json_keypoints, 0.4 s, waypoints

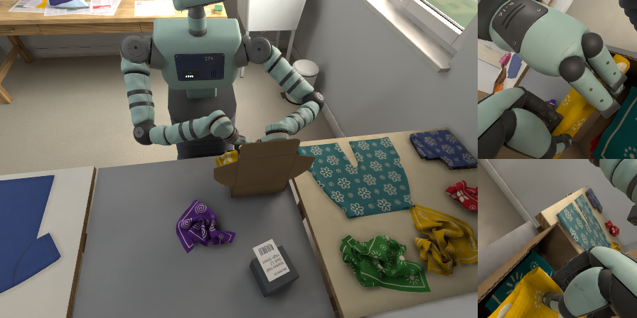R 392 140 898, 14 0 -99, -2 100 -1, 0, tips 13 34 103, 18 47 104, 3 47 104. L 462 141 899, 14 0 -99, -2 100 0, 0, tips 13 -33 103, 18 -46 104, 3 -45 105. Base. Camera 994 -16 1704, -58 14 -80, 15 99 6
{"right": {"points": [375.7, 140.8, 1016.7, 392.6, 130.3, 898.0, 392.3, 150.7, 897.9], "thumb": [13.3, 33.9, 103.1], "index": [17.8, 47.0, 104.4], "middle": [3.0, 46.9, 104.5]}, "left": {"points": [445.5, 140.8, 1017.5, 462.2, 150.8, 898.7, 462.6, 130.8, 898.7], "thumb": [13.1, -33.2, 102.9], "index": [18.0, -46.2, 104.2], "middle": [3.3, -45.3, 104.6]}, "base": [0.0, 0.0, 0.000]}

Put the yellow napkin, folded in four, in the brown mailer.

{"right": {"points": [375.7, 169.0, 999.7, 392.8, 159.4, 880.9, 392.6, 179.4, 880.9], "thumb": [13.3, 38.6, 101.5], "index": [17.5, 43.1, 103.1], "middle": [3.2, 44.8, 103.6]}, "left": {"points": [445.4, 168.8, 999.6, 462.0, 179.8, 880.8, 462.3, 158.7, 880.7], "thumb": [13.1, -37.7, 101.5], "index": [17.7, -43.6, 103.4], "middle": [3.5, -43.1, 104.0]}, "base": [0.0, -0.2, 0.000]}
